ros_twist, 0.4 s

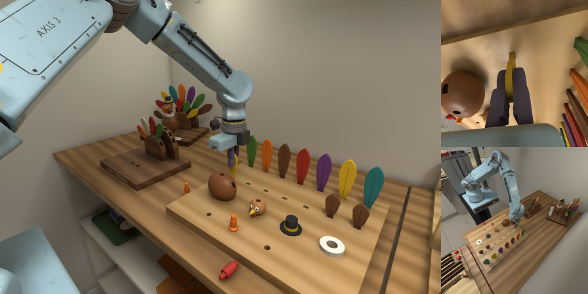R 618 86 74, 0 -1 -100, 100 -1 0, 6. Base. Camera 144 -291 363, 69 62 -38, 66 -75 -1

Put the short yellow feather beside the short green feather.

twist: {linear: {x: -0.031, y: 0.072, z: 0.095}, angular: {x: 0.38, y: 0.00, z: 0.00}}
gripper: {position: 0.000}
cmd_vel: {linear: {x: 0.000, y: 0.000}, angular: {z: 0.000}}
